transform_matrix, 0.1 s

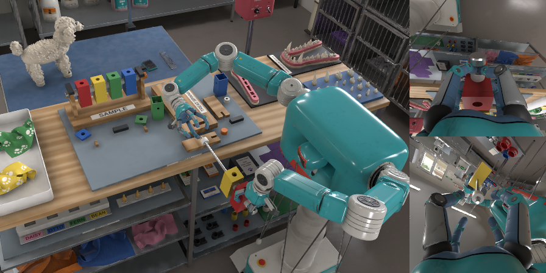R 458 -293 184, -9 98 -18, -98 -5 17, 64, tips 0 -39 123, 38 0 123, 0 39 123, -39 0 123. L 426 57 132, 2 -25 -97, 64 75 -18, 36, tips 0 10 121, 10 0 123, 0 -40 122, -40 0 122. Base. Camera 1011 728 1256, -36 -63 -69, -89 45 6
right matrix: -0.161 -0.983 -0.086 0.458 -0.193 -0.054 0.980 -0.293 -0.968 0.174 -0.181 0.184; gripper: 0.064; thumb: 0.000 -0.039 0.123; index: 0.038 0.000 0.123; middle: 0.000 0.039 0.123; ring: -0.039 0.000 0.123
left matrix: -0.768 0.639 0.025 0.426 0.614 0.748 -0.250 0.057 -0.179 -0.177 -0.968 0.132; gripper: 0.036; thumb: 0.000 0.010 0.121; index: 0.010 0.000 0.123; middle: 0.000 -0.040 0.122; ring: -0.040 0.000 0.122
base: 0.000 0.000 0.000

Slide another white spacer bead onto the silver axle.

right matrix: -0.160 -0.983 -0.086 0.458 -0.193 -0.054 0.980 -0.293 -0.968 0.173 -0.181 0.185; middle: 0.000 0.038 0.123
left matrix: -0.768 0.640 0.027 0.426 0.612 0.746 -0.263 0.056 -0.188 -0.185 -0.964 0.133; gripper: 0.021; thumb: 0.002 -0.012 0.106; index: -0.028 0.008 0.086; middle: 0.009 0.002 0.100; ring: 0.002 0.004 0.100
base: 0.039 0.000 -0.008
